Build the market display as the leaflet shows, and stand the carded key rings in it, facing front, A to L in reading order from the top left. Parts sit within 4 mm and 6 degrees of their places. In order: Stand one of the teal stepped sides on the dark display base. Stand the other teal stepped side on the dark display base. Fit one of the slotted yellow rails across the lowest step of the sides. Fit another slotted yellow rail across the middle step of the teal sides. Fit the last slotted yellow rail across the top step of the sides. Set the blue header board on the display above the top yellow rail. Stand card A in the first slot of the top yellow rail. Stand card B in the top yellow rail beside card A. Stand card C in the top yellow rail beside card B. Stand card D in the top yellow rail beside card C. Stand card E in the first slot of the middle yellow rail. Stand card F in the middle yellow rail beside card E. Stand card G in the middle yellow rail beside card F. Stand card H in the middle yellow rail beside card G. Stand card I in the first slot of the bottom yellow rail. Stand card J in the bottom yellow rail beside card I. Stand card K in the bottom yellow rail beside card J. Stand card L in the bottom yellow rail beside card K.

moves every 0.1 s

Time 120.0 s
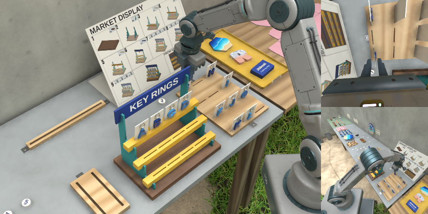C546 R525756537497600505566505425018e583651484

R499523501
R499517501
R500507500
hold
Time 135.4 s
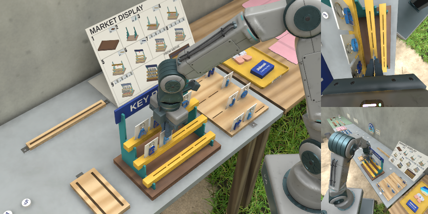C546 R505740457497600504566505425003e581633453

R497503499
R499503499
hold
hold
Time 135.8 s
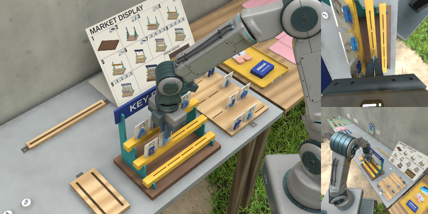C546 R505741457497600505566505425003e579634453

hold
R500501500500500500515
hold
hold
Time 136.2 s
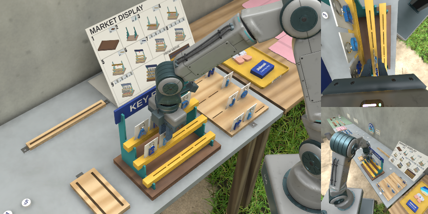C546 R505741457498600504566505425018e579634453

hold
R500492500
R501476499
R509468502
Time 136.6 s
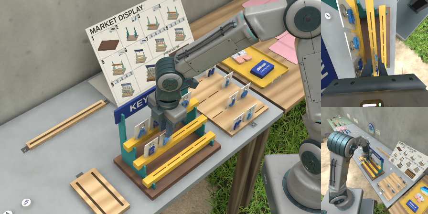C546 R505735457497600504566505425018e581632452

R524477510
R538490519
R547497526
R551498528
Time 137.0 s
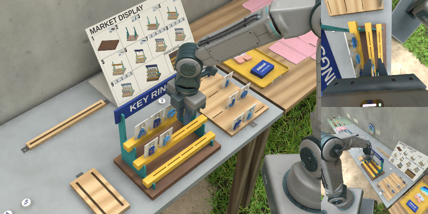C546 R520731464497600504566505425018e593627443

R552498529
R551498531
R549498534
R547498536
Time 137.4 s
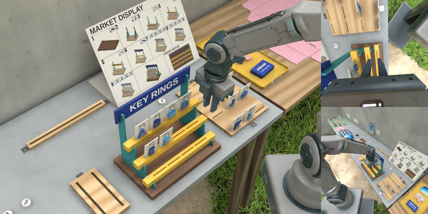C546 R540730477497600504566505425018e601624430

R545498539
R542498541
R539498545501500500500
R536498548
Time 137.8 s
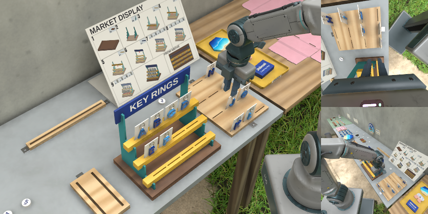C546 R555729491497600504566505425018e603624430

R533499550
R531501551
R529505551e511507539
R527513550e513510544
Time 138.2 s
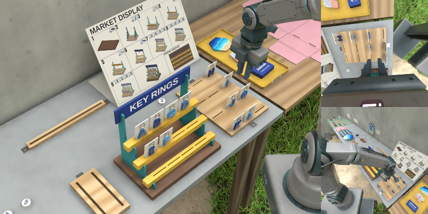C546 R570730513497600504566505425018e606625442

R523524546e513513547
R518535538
R512543527
R507544516
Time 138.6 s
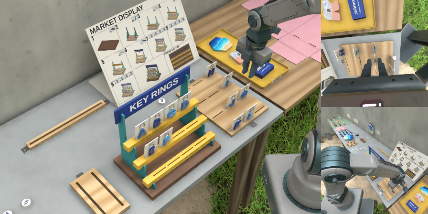C546 R577745527497600504566505425018e610631461

R502538507
R501527502
R500513500
hold
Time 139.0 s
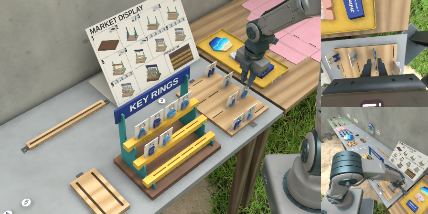C546 R577754528497600504566505425018e610636469

hold
hold
R500512501
R499522501
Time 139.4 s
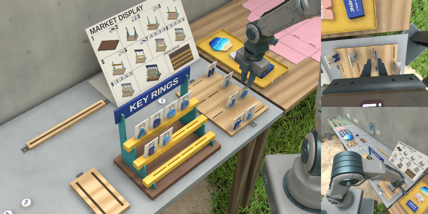C546 R577757528497600504566505425018e610636470

R499524501
R499515501
R500507500
hold
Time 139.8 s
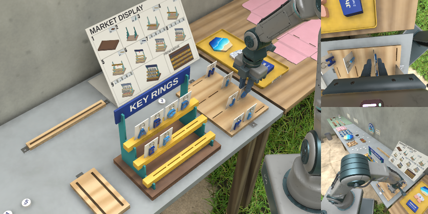C546 R577762529497600504566505425018e609639475

hold
R500499500500500500482
hold
hold
hold
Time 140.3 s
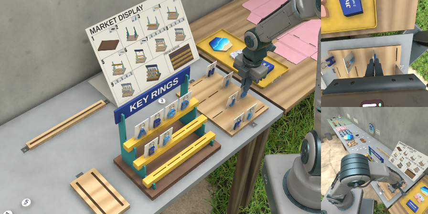C546 R577762529497600504566505425004e609639475

R500499500
R500495500
R500491499
R501488499
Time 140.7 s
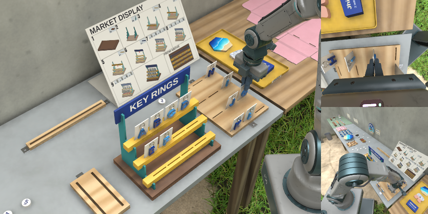C546 R577760529497600504566505425003e609638473

R501485499
R500475500
R498464499
R497453497500500501500
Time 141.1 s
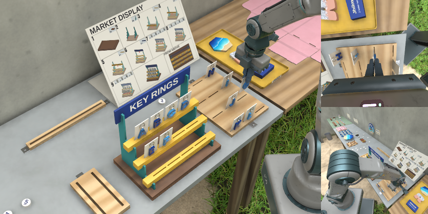C546 R577749528497600505566505425003e610635467

R495446494500500502500
R490444489501500502500
R484447483501500502500
R476457475500500503500
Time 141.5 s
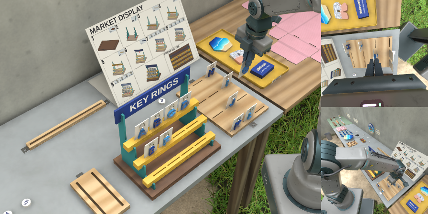C546 R572727523494600506566508425003e609628451

R469467468500500503500
R464483461500499503500
R460494457501499503500
R460502456500500504500
